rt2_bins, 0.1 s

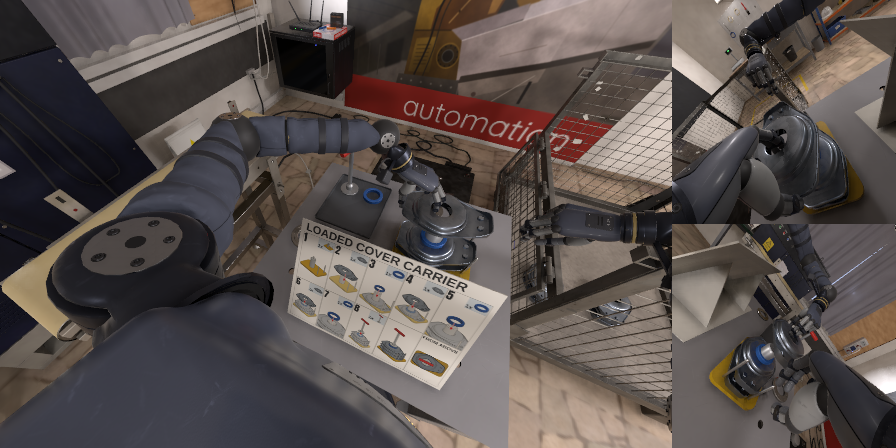R 642 -152 884, 16 31 -94, -30 92 25, 22, tips 15 28 124, 24 65 125, 6 65 125, -10 40 66, -21 39 59. L 569 120 877, 5 -11 -99, -38 92 -12, 65, tips 15 -7 124, 24 -89 126, 7 -86 125, -10 -43 55, -22 -42 50. Base. Head 38 54. Camera 109 45 1355, 46 36 -81, 62 -79 0

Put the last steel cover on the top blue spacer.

0 128 128 128 128 128 128 196 128 128 128 128 128 128 128 128 128 128 128 128 128 128 128 128 124 125 127 127 124 122 128 128 128 128 128 128 128 128 128 128 128 128 128 128 128 128 128 128 128 128
